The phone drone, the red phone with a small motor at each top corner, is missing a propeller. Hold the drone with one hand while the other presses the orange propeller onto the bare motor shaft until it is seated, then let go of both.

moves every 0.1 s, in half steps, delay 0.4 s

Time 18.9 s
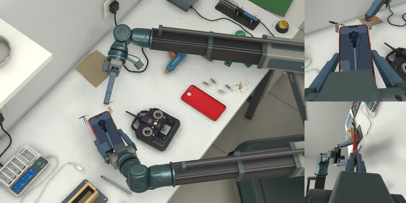C560 R477879460479531407488593534004e515859514 L479889434458547578588500548078e531859388

hold
R503496495
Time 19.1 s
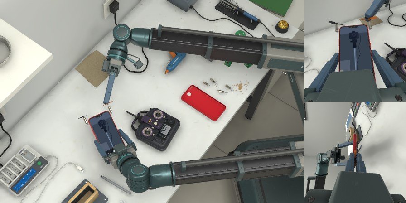C560 R477879459479531407488593534004e515859514 L479888434458547578588500548078e531859388

R503496497
hold
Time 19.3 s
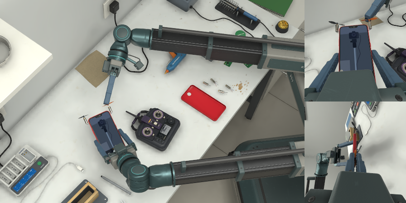C560 R477879459479532408489593534004e516859513 L479889434458547578588500548078e531859388

hold
R500494502500498502500
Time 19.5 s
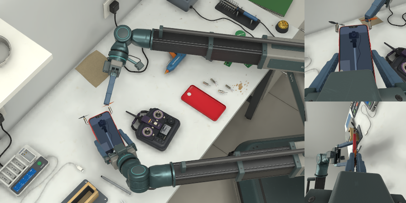C560 R477879459478532408489593534004e516859513 L479889433458547578588500548078e531859388

R498492508
R499492506
R502494500
R503496495
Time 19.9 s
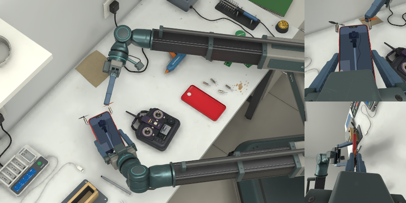C560 R477879459478532408489593534004e516859513 L479889433458547578588500548078e531859388

R503498495
R505498495
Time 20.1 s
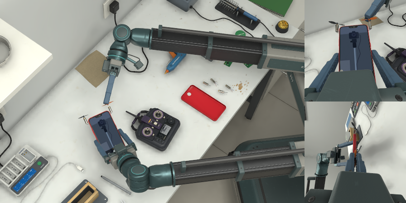C560 R477879460479531407488593534004e515859514 L479888434458547578588500548078e531859388

R505498495500500498500
hold
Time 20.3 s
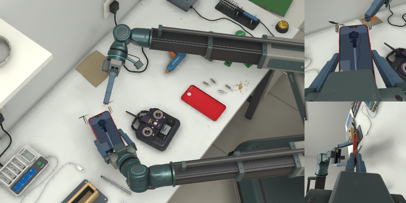C560 R477879459479531407488593534004e515859514 L479888434458547578588500548078e531859388

hold
hold
